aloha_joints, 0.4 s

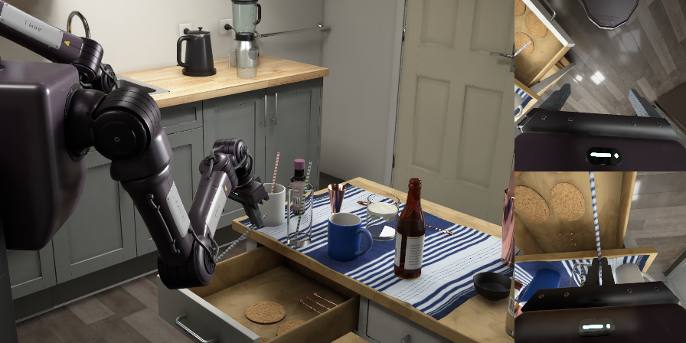R joints 10 15 7 98 10 -90 27, 545 -408 205, 29 -27 -92, 69 73 0, 5. L joints 131 -11 -139 83 -36 46 -171, 510 -48 349, 0 0 -100, 0 100 0, 110. Torso joints 842. Camera -965 -513 882, 94 6 -34, 7 -100 1
[2.284, -0.192, -2.420, 1.449, -0.622, 0.798, -2.984, 1.00, 0.167, 0.264, 0.115, 1.712, 0.169, -1.573, 0.471, 0.04, 0.842]

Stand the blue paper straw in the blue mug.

[2.284, -0.192, -2.420, 1.449, -0.622, 0.797, -2.984, 1.00, 0.109, 0.474, 0.041, 1.936, 0.228, -1.536, 0.562, 0.05, 0.842]
